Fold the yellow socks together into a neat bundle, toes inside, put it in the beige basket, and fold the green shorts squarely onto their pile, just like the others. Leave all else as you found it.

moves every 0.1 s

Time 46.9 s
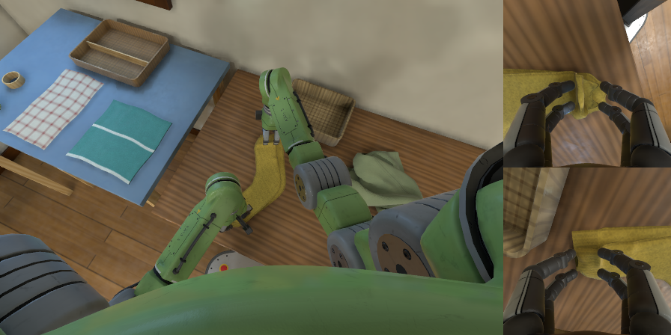C566 R516693366500600498502498400031t518476647i518523647m482524647r482477647e536621293 L485695292502600501422502438036t518526647i518474646m482473646r482527646e441638228 E492566

R499509498 L498500498501500499500
R499507499499500500500 L499501498
R500507499 L500502498
R500505500 L500503499501500499500
R501505499499500500500 L500504499
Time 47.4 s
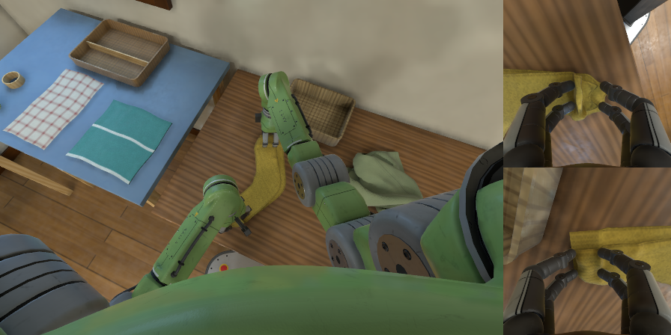C566 R515697366500600496502496400031t518476647i518523647m482524647r482477647e535622295 L484697292503600502422504438036t518526647i518474646m482473646r482527646e440638226 E492566

R500504499 L500504499
R500503499 L500504499
R500502499 L500504499501500499500
Rr500499500
L500501499500500500500
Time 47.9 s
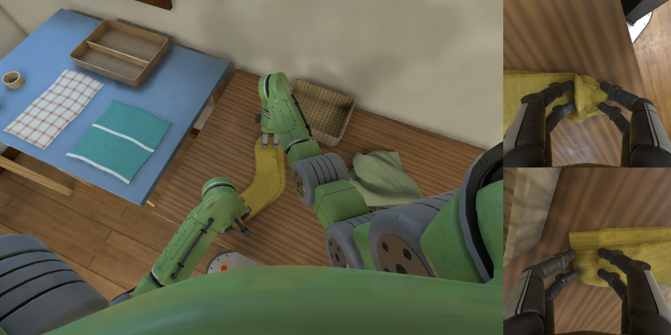C566 R516698366500600496502496400031t518477646i518524647m482524647r482477647e535622296 L484698292504600503422505438036t518526647i518474646m482474646r482526646e440638225 E492566

Rt500499500
Lm500501501r500500501
Rt500502500i500497500m500497500r500502500 Lt500497500i500502500m500502501r500498501
R500499499t500504500i500494500m500495500r500504500 L501500500t500495500i500504500m500504500r500496500
R500497499t500505500m500495500 L502501501i500504500m500505500r500495500
R500497499t500505500i500494500m500495500r500504500 L502501501t500495500i500504500m500506500r500495500
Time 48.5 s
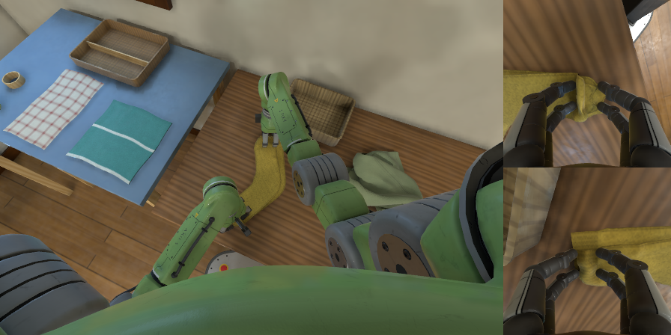C566 R515698366500600495502495400024t518480646i518520647m482521647r482480646e535622296 L485698292504600503422505438029t518522647i518477646m482476647r482524646e440638226 E492566

R500497499t500505500i500494500m500494500r500504500 L502500501t500495500i500504500m500505500r500495500
Rt500504500i500494500m500494500r500504500 Lt500495500i500504500m500505500r500495500
Rt500505500i500494499m500494499r500504500 L501501500t500495500i500504500m500505500r500495500
Rt500505500i500494499m500494499r500504500 L502501500t500495500i500504500m500505500r500495500
R500499499i500494500m500494500r500504500 L502500501t500495500i500504500m500505500r500495500
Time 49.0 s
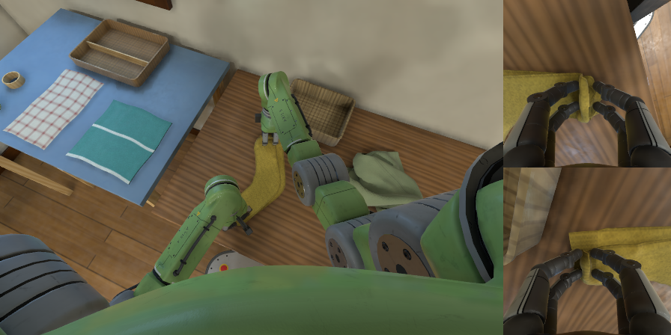C566 R515697366500600495502495400008t518487646i518512646m482513646r482485646e535622295 L486698293504600503422505438016t518514647i518482646m482483647r482517647e440638227 E492566

R500499498t500505500r500505500 Lt500495500i500504500m500505500r500495500
R499499498t500505500i500495500m500495500r500505500 L502501500t500495500i500504500m500505500r500495500
R499499498t500505500i500494500m500494500r500505500 L502501500t500495500i500504500m500505500r500495500
R499499498t500506500m500494500r500505500 L501500500t500495500i500504500m500505500r500495500
R499499497t500507499i500492499m500493499r500506500 L501500500t500495500i500504500m500505500r500495500
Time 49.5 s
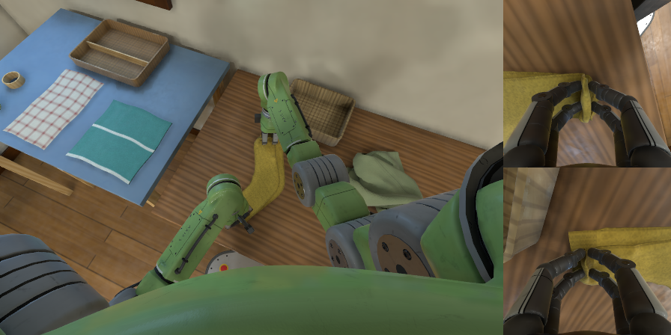C566 R515697365500600495502495400001t518491648i518508648m482508648r482489647e535622295 L487698294504600503422505438005t518507647i518487647m482488647r482511647e441638228 E492566

Rt500503499i500496499m500492499r500507500 L502501500t500495500i500505500m500506500r500494500
R499500498i500496498r500508499 L502501500t500494500i500506500m500506500r500493500
R499500498m500496498r500507498 L501501500t500494499i500507499m500507499r500492499
Rt500515493i500479490m500481490r500520490 L501501500t500498498i500505499m500505499r500497498
Rt500525487i500466479m500468479r500533479 Lt500486493i500519491m500519491r500480490
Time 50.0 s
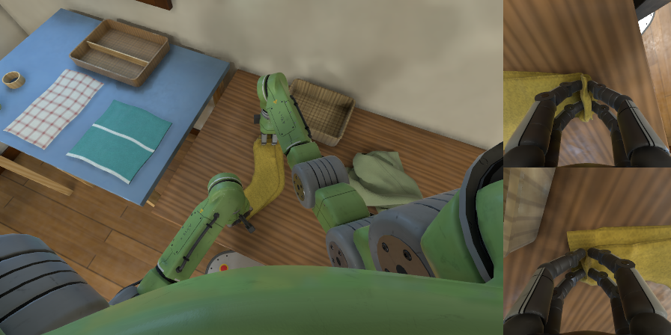C566 R515697365501600495502495400000t518491648i518508648m482507649r482491649e535622294 L487698294504600503422505438002t518505648i518487648m482490648r482510649e442638229 E492566

Rt500532480i500457468m500458468r500542469 Lt500476486i500533482m500532481r500466480
Ri500457469m500458469 Lt500468479i500542471m500541470r500456469
Rt500531481 Lt500469480i500541472m500541471
Lr500458470
R501498499500501500500
R503496499500502500500
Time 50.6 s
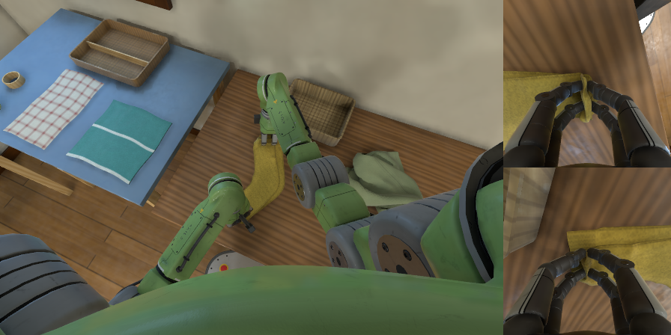C566 R515697364500600495502495400000t518492648i518507648m482507648r482491648e535622294 L487698294504600503422505438000t518504648i518489647m482492647r482509648e442638229 E492566

R505495499500503500500
R505495499500503500500
R506497499500504500500
R507498500500504500500
R508500500500504500500
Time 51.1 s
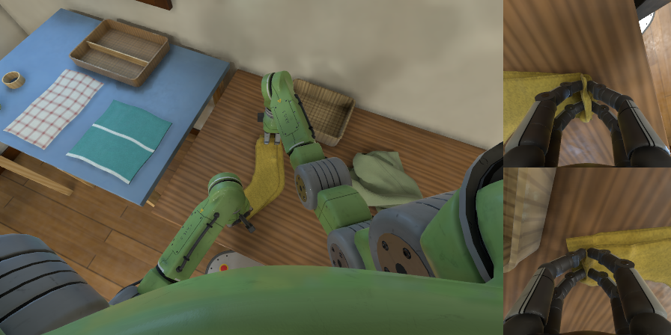C566 R518695364500600495495495400000t518492648i518507648m482507648r482491648e536622293 L487698294504600503422505438000t518504648i518489647m482492647r482509648e442638229 E492566

R509501501500504500500
R508503501500503500500
R507502501500502500500
hold
hold
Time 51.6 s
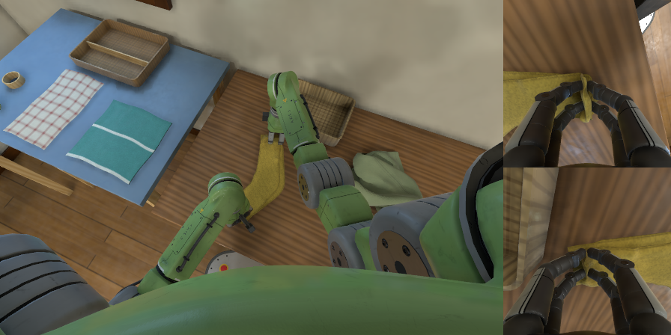C566 R521696365500600495491495401000t518492648i518507648m482507648r482491648e538622293 L487698294504600503422505438000t518504648i518489647m482492647r482509648e442638229 E492566

hold
R500500499
Rt500526484i500463475m500464475r500536475
R500499499t500508493i500484489m500485489r500516489
Rt500489498i500509497m500510497r500492497
Rt500484499i500517499m500518499r500485499
Rt500482500i500521500m500520500r500482500
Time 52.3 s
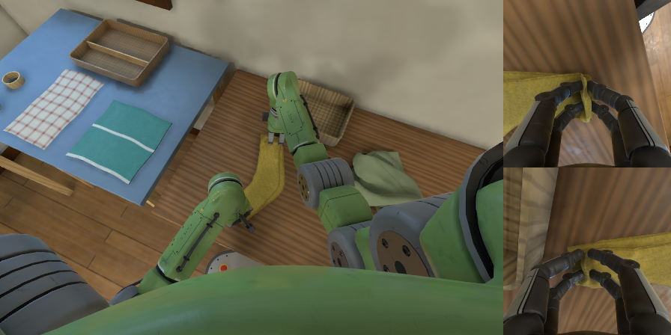C566 R521696365500600495491495401012t518484646i518512645m482513645r482486645e538622293 L487698294504600503422505438000t518504648i518488647m482492647r482509648e442638229 E492566

Rt500490501i500514501m500515501r500487501
Rt500498501i500505501m500505501r500495501
Rm500500501r500500501
hold
Ri500499500
hold
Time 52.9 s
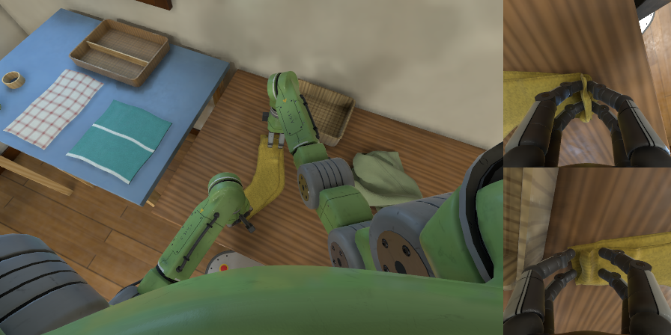C566 R521696365500600495491495401033t518475647i518525647m482525647r482475647e538622293 L487698294504600503422505438000t518504648i518489647m482492647r482509648e442638229 E492566

R500498499
hold
R500498500
hold
R498499500500498500500
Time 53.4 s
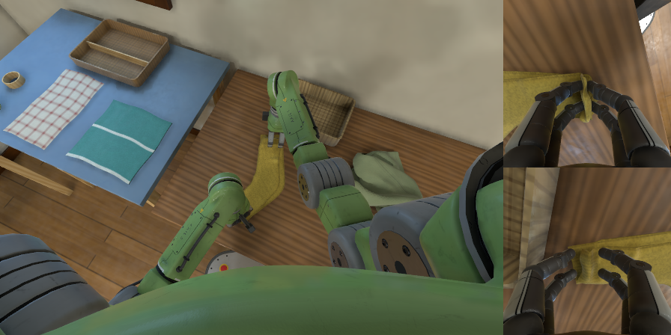C566 R521695365500600495491495401033t518476647i518525647m482525647r482475647e538622293 L487698294504600503422505438000t518504648i518489647m482492647r482509648e442638229 E492566

R495499500500496500500
R492498501500495500500
R491499501500496500500
R491499501500496500500
R494500501500496500500
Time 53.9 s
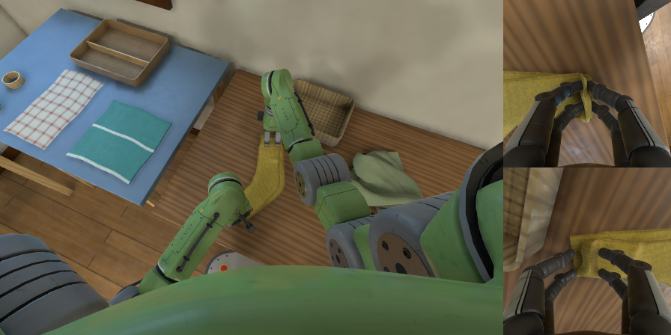C566 R517695366500600495499495400033t518476647i518525647m482525647r482475647e536621295 L487698294504600503422505438000t518504648i518488647m482492647r482509648e442638229 E492566

R497500500500497500500
R499503499500498501500
R500505499
R501506499500499500500
R500506500
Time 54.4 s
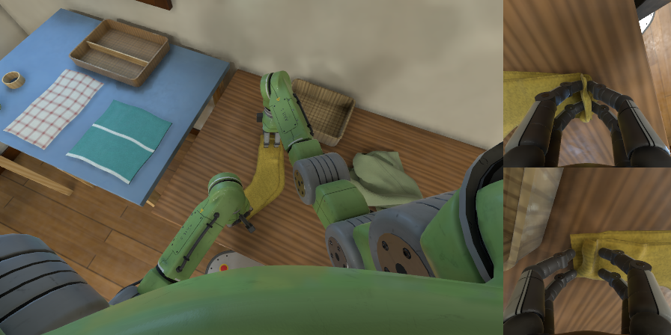C566 R517697366500600495502495400033t518476647i518525647m482525647r482475647e536622296 L487698294504600503422505438000t518504648i518488647m482492647r482509648e442638229 E492566

R500504500
R500502499
hold
hold
R501501498t500504500i500496500m500496500r500504500 L501498499
R501501497t500506500i500494500m500494500r500506500 L501495500499499501500
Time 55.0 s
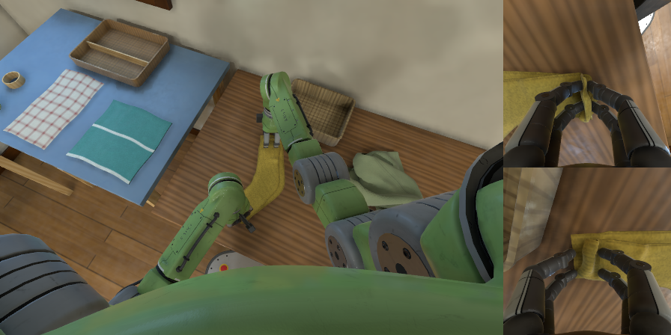C566 R516698366500600495502495400032t518476647i518524647m482525647r482476647e536622296 L487698294504600503422505438000t518504648i518488647m482492647r482509648e442638229 E492566

R500501496t500506500 L502494501
R500501496t500506500i500494500m500494500r500506500 L503493501499499501500
Rt500506500i500494500m500494500r500506500 L504492502499498502500
R500501497t500506500i500494500m500494500r500506500 L504491503499498502500
R501501496t500506500i500494500m500494500r500506500 L504492503499499501500
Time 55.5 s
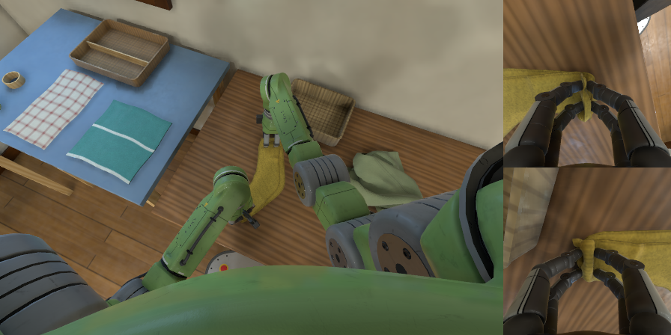C566 R516698365500600495502495400014t518486647i518516647m482517647r482484647e536622295 L489694295501600501423502436000t518504648i518489647m482492647r482509648e444638232 E492566

R501501496t500506500i500494500m500494500r500506500 L504492503498499501500
R500501496t500506500i500494500m500494500r500506500 L505492503497497502500
R500501497t500506499i500494499m500494499r500507499 L506492504497496503500
R501501497t500506499i500494499m500493499r500507499 L507491505497495504500
R501502497t500507499i500493499m500493499r500508499 L507491506496495504500
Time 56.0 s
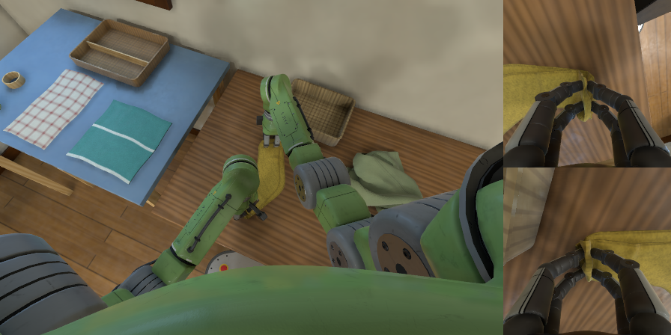C566 R517698364500600495502495400002t518493648i518511647m482512647r482490648e536623294 L492689298496600496428494431000t518504648i518489647m482492647r482509648e448636238 E492566

R500501496t500505499r500508499 L508491507496495503500
Rt500507496i500490496m500490496r500511495 L509490508497496503500
R501502495t500519490i500474487m500474487r500527485 L509490508497496503500
R501502495t500528483i500462476m500462476r500539474 L509491508497495503500
Rt500531481i500459472m500459472r500542470 L506494504498497502500
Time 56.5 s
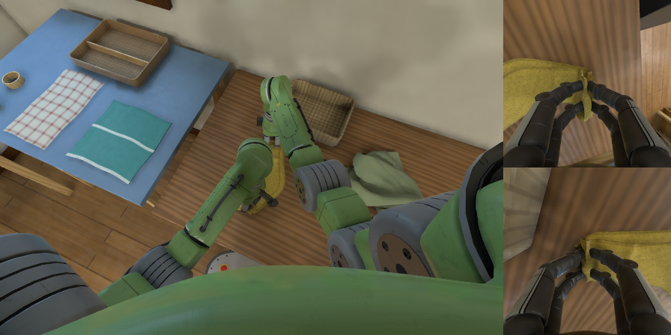C566 R517698363500600495502495400000t518493647i518510647m482510647r482492648e536623292 L496684302491599489434486426000t518505648i518489647m482492647r482509648e455633247 E492566

hold
hold
hold
hold
R500501498
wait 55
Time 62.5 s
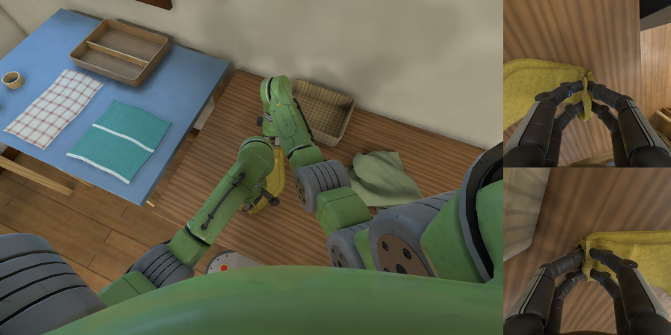C566 R517698363500600495502495400000t518493647i518510647m482510647r482492648e536623292 L496684302491599489434486426000t518505648i518489647m482492647r482509648e456632248 E492566

R500500498500500502500 L502500502500499500500
R500498498500500504500 L504500504499498501500
R501496498499500506500 L506500507498497501500
R501495498498500507500 L509500509498496501500
R501494498498500508500 L510500510499496501500
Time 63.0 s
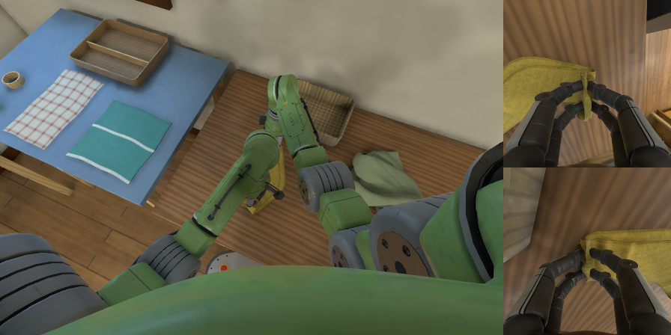C566 R516697362492599493502494400000t518494647i518510647m482510647r482492648e538623291 L499685305490599486437483424000t518505648i518489647m482492647r482509648e459631252 E492566

R501493498499500509500 L509500510499496501500
R501493498499500510500 L509501510498495501500
R501494498498500509500 L509501510498495501500
R501495498498500509500 L508501510499496501500
R501495499498500508500 L507502509499497501500
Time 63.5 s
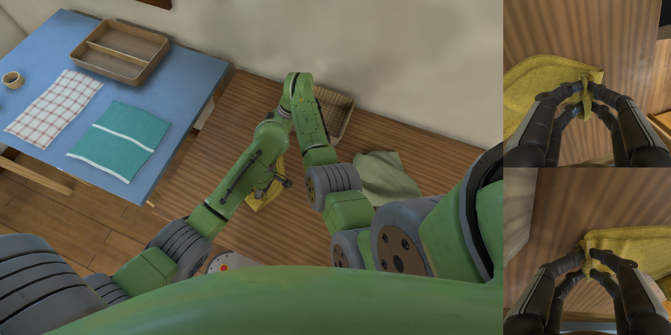C566 R517693361474596490504491400000t518494647i518510647m482510647r482492648e541623291 L504685311489598482444479420000t518505648i518489647m482492647r482509648e464629260 E492566

R500495499498500507500 L507504509499497501500
R500495499498500507500 L507505509500497501500
R500496498498500507500 L507508508500497501500
R500496498498500506500 L506509508500497501500
R500497498498500506500 L506510507499497500500
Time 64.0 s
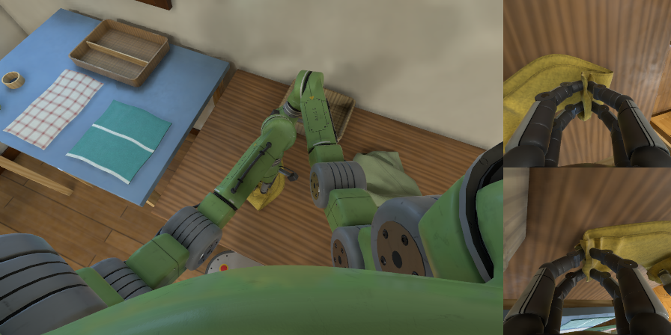C566 R516691361463592487505488401000t518494647i518510647m482510647r482492648e544623292 L508690316488597480449476417000t518505648i518489647m482492647r482509648e469628266 E492566

R500498498497500506500e504503505 L505510507500497500500
R500498498498500504500 L504509505500497500500
R500498498499500503500 L502506503
L501502501
Re500506502 Le500499501
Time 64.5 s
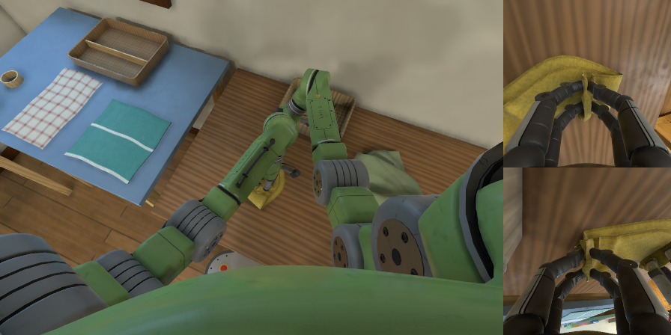C566 R517689360457589484506486401000t518494647i518510647m482510647r482492648e545622293 L510692318488597479452476416000t518505648i518489647m482492647r482509648e471627269 E492566

R499499499
hold
hold
hold
hold
hold
hold
hold
hold
hold
hold
hold
hold
hold
hold
hold
hold
hold
hold
Lm500540472
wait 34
Lt501471481i500539475m500538474r500460472
L500499499t501486490i500524487m500522486r500476485
L501499498501500500500t501507497i500501497m500498497r500501496
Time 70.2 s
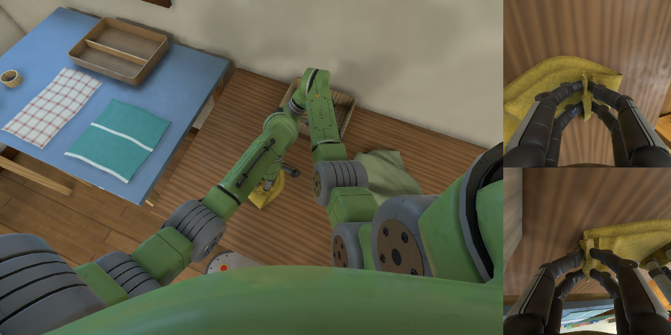C566 R517689361458589484506485401000t518494647i518510647m482510647r482492648e545623293 L510691318488597479452476416000t518505648i518489647m482492647r482509648e471626269 E492566

Lt500518499i500489500m500486500r500513499
L501499498501501499500t500518500i500485500m500484500r500515499
L501499498501501499500t500514501m500484501r500515500
L501499498t500504500i500494500m500494500r500506500
L500498498501500499500
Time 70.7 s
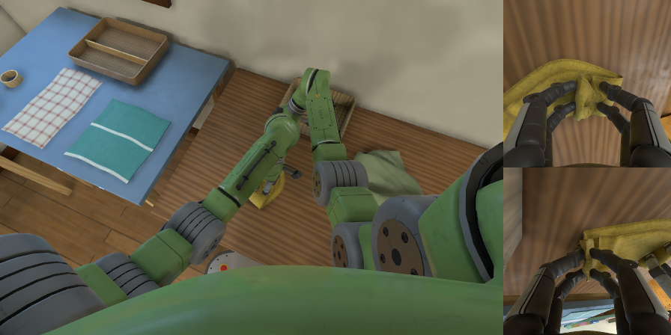C566 R517689361458589484506485401000t518494647i518510647m482510647r482492648e545623293 L511691318489597480451478416032t518525646i518477646m482476646r482524646e471627268 E492566

L500497499502500498500t500498500i500501500
L501497500503500498500m500501500
L502496502504500498500
L502495503504501498500r500499500
L502496504504500498500
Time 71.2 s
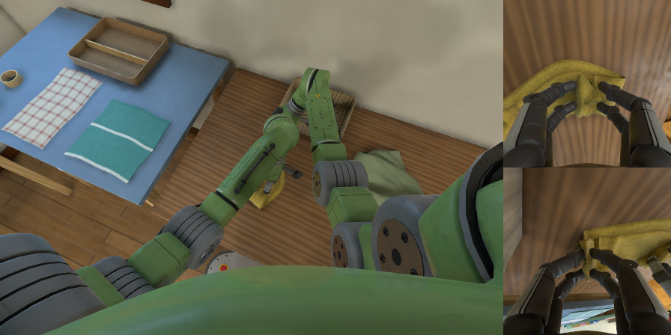C566 R517689361458589484506486401000t518494647i518510647m482510647r482492648e545623293 L512690319492599486450484415030t518523646i518477646m482476646r482524646e470628266 E492566

L503498505504500498500
L503499505503500498500
L504499506504500498500
L504499507504500498500
L504499507504500498500
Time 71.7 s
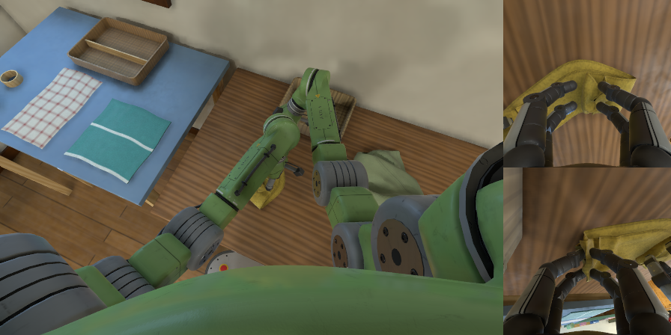C566 R517689361458589484506485401000t518494647i518510647m482510647r482492648e545623293 L514689323496600492449491414030t518523646i518477646m482477646r482523646e470628266 E492566

L503499507504500498500
L503499506504500498500
L502499504504500497500
L501499502504500497500
L499497500504500498500
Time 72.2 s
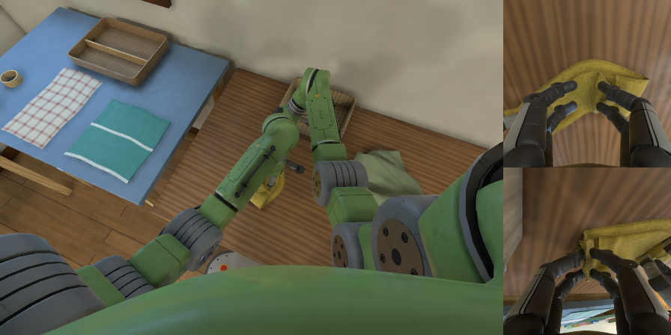C566 R517689361458589484506485401000t518494647i518510647m482510647r482492648e545623293 L516689326500600499449499414030t518523646i518477646m482477646r482523646e469630265 E492566

L497494499505500498500
L494489499505500497500
L492485499505500497500
L491482500505500497500
L489483500504500498500
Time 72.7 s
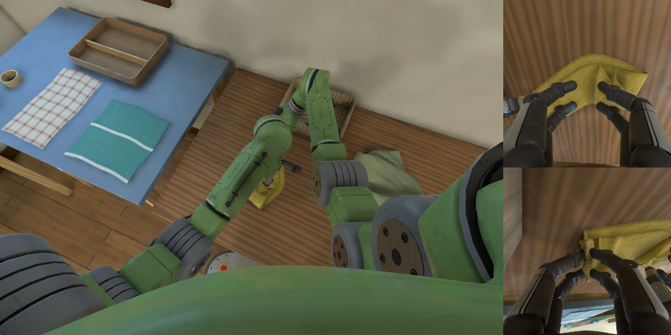C566 R517689361458589484506485401000t518494647i518510647m482510647r482492648e545623293 L513683327505600508449510414030t518523646i518477646m482477646r482523646e465631260 E492566

L487484499503500498500
L484486497503500499500
L476487492
L469487487500500500500
L463488483
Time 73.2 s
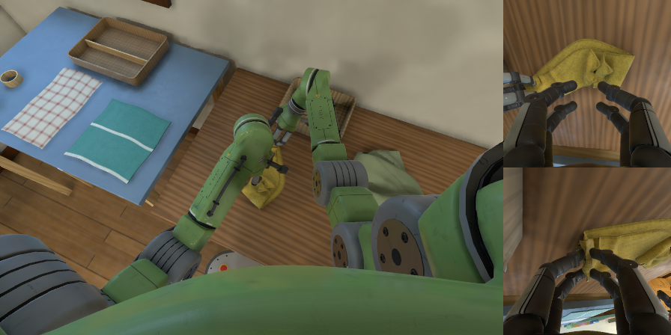C566 R517689361457589484506485401000t518494647i518510647m482510647r482492648e545623293 L504676325507599512449514415030t518523646i518477646m482477646r482523646e458632253 E492566

L460490481
L461492482
L465494483
L468496484
L470497486
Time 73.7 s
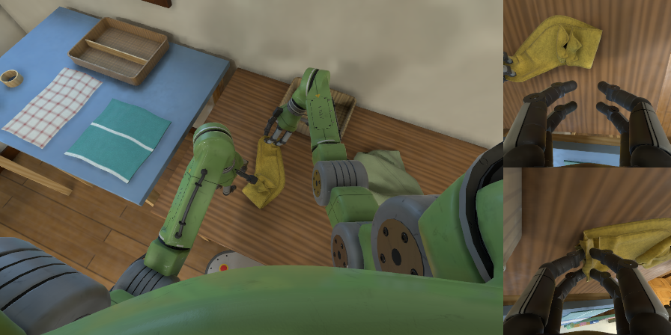C566 R517689361458589484506485401000t518494647i518510647m482510647r482492648e546623294 L484671315507599512450514415030t518523646i518477646m482477646r482523646e449631240 E492566

L472498487
L473499487
L475499487
L479499488
L485499491
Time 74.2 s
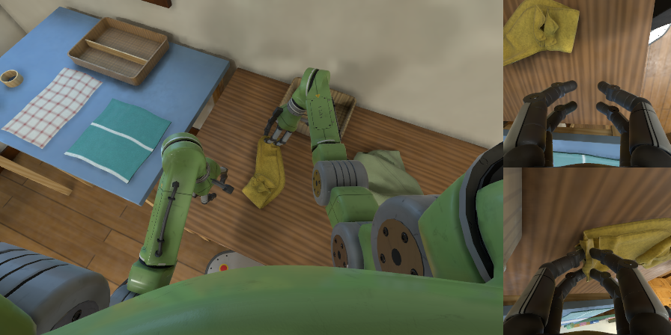C566 R517689361458589484506485401000t518494647i518510647m482510647r482492648e546623294 L471670310507599512450514415030t518523646i518477646m482477646r482523646e446631230 E492566

L489500494
L494500497
hold
hold
hold
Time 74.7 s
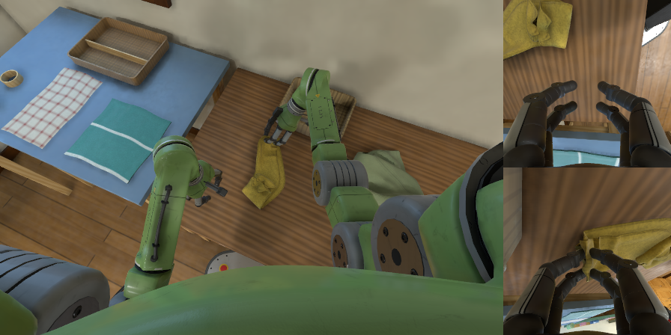C566 R517689361458589484506485401000t518494647i518510647m482510647r482492648e545623294 L467670308507599512450514415030t518523646i518477646m482477646r482523646e446630228 E492566

R500496497501501499500 L498499499
R500492495502502498500 L494498499501499501500
R500487492504504497500e499500494 L490497499501498502500e501504500
R499484490506505496500 L488497499500498502500
R499482486507506494500 L485496500500498502500
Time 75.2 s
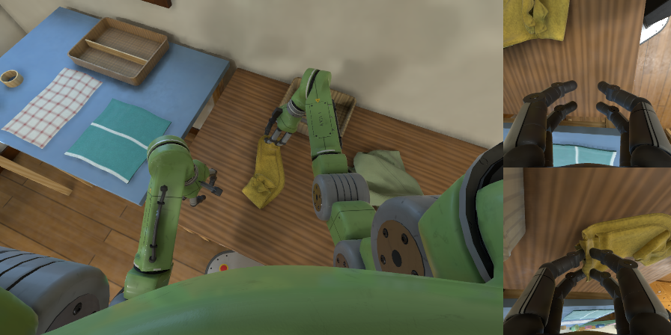C566 R517684358461592492500491400000t518494647i518510647m482510647r482492648e545624286 L463670308505599512451513414030t518523646i518477646m482477646r482523646e447631228 E492566

R499482483507506493500 L483496500501497503500
R498483481508507493500 L481496500501497503500
R498485480509508493500 L481496500501497503500
R498486478509509491500 L481495501501496503500
R498487475510509490500 L481495501501494503500
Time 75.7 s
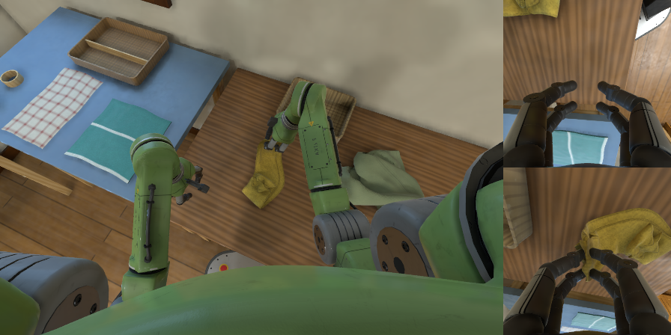C566 R516675348477596514484510402000t518494647i518510647m482510647r482492648e544627267 L452667309499599514456512411030t518523646i518477646m482477646r482523646e448631228 E492566

R497489473510509489500 L480496502502494502500
R496491472510510489500 L481496502502494502500
R495493472511510489500 L482496502501494502500
R494496472511510489500 L483496502501494502500
R493500473510510490500 L484496502502495501500
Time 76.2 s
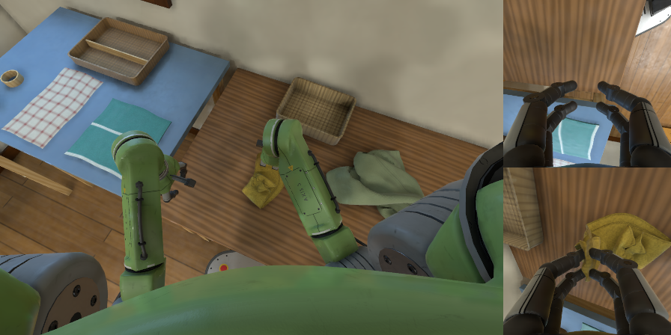C566 R515671336498594533472532409000t518494647i518509647m482509646r482491648e550628248 L443666310495599516465513407030t518523646i518477646m482477646r482523646e449631229 E492566

R491504474510509491500 L485497502502495501500
R490508474511509491500m500461474 L486497502502496501500
R490511474511509492500 L487497502502496500500
R490512476511508492500 L488498502502496500500
R490513478511508492500i500461473 L490499502502496500500
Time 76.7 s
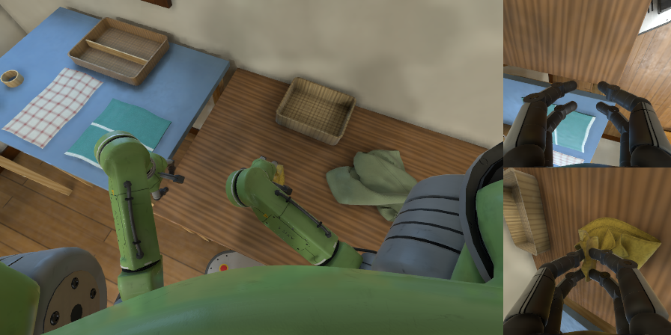C566 R510675323520584550465554423000t518493648i518509647m482509646r482491648e558629244 L436664312493598519473516405030t518523646i518477646m482477646r482523646e450631229 E492566

R490515479511507493500 L492499501501496500500
R491516481510505494500 L494500500500497500500
R493516483509503494500 L495500500500498500500
R494514486508503495500 L496500499500498500500
R495511490507503497500 L498500499500498500500
